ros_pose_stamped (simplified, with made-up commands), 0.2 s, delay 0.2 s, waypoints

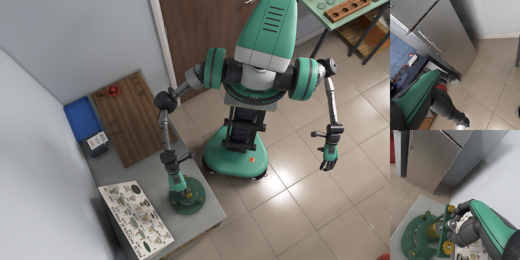R 541 -276 290, -1 -1 -100, 88 48 -2, 33, tips 14 22 124, 24 70 125, 6 70 125, -10 40 61, -21 40 55. L 225 441 121, -1 -1 -100, -98 -18 1, 96, tips 15 12 123, 21 -101 126, 4 -106 126, -13 -107 122, -28 -104 102. Base. Camera 766 -99 1609, -37 -12 -92, -19 98 -5
right_pose: {position: {x: 0.5414, y: -0.2762, z: 0.2897}, orientation: {x: -0.508, y: -0.861, z: 0.009, w: 0.000}}
right_gripper: {position: 0.0328}
right_thumb: {thumb_x: 0.0145, thumb_y: 0.0224, thumb_z: 0.1243}
right_index: {index_x: 0.0243, index_y: 0.0700, index_z: 0.1253}
right_middle: {middle_x: 0.0061, middle_y: 0.0704, middle_z: 0.1252}
right_ring: {ring_x: -0.0096, ring_y: 0.0403, ring_z: 0.0611}
right_little: {little_x: -0.0215, little_y: 0.0399, little_z: 0.0550}
left_pose: {position: {x: 0.2254, y: 0.4408, z: 0.1210}, orientation: {x: 0.768, y: -0.641, z: -0.003, w: 0.007}}
left_gripper: {position: 0.0960}
left_thumb: {thumb_x: 0.0150, thumb_y: 0.0119, thumb_z: 0.1231}
left_index: {index_x: 0.0212, index_y: -0.1011, index_z: 0.1257}
left_middle: {middle_x: 0.0036, middle_y: -0.1060, middle_z: 0.1257}
left_ring: {ring_x: -0.0126, ring_y: -0.1072, ring_z: 0.1219}
left_little: {little_x: -0.0279, little_y: -0.1041, little_z: 0.1024}
base: {forward: 0.0000, left: 0.0000, turn_left: 0.000}

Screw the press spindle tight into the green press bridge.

right_pose: {position: {x: 0.5414, y: -0.2762, z: 0.2877}, orientation: {x: -0.087, y: -0.996, z: 0.004, w: 0.001}}
right_thumb: {thumb_x: 0.0145, thumb_y: 0.0226, thumb_z: 0.1243}
right_index: {index_x: 0.0243, index_y: 0.0702, index_z: 0.1253}
right_middle: {middle_x: 0.0060, middle_y: 0.0706, middle_z: 0.1252}
right_ring: {ring_x: -0.0095, ring_y: 0.0406, ring_z: 0.0638}
right_little: {little_x: -0.0217, little_y: 0.0396, little_z: 0.0579}
left_pose: {position: {x: 0.2262, y: 0.4405, z: 0.1211}, orientation: {x: 0.768, y: -0.640, z: -0.001, w: 0.006}}
left_thumb: {thumb_x: 0.0150, thumb_y: 0.0120, thumb_z: 0.1235}
left_index: {index_x: 0.0213, index_y: -0.1049, index_z: 0.1247}
left_middle: {middle_x: 0.0037, middle_y: -0.1062, middle_z: 0.1257}
left_little: {little_x: -0.0278, little_y: -0.1044, little_z: 0.1025}
base: {forward: -0.0002, left: 0.0000, turn_left: 0.000}
